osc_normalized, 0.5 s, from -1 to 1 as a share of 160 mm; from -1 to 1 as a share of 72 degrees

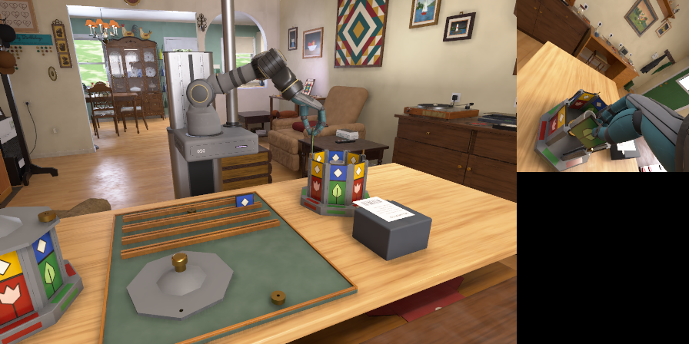R 518 208 214, 0 4 -100, 53 85 3, 0, tips 13 34 104, 17 47 105, 3 47 105. Base. Camera 1254 -265 381, -88 36 -32, 39 92 -2

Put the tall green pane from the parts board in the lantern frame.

[-0.003, -0.004, -0.059, 0.000, 0.000, 0.000, 1.00, 0.000, 0.000, 0.000, 0.000, 0.000, 0.000, 0.000, 0.000, 0.000, 0.000, 0.000, 0.000]
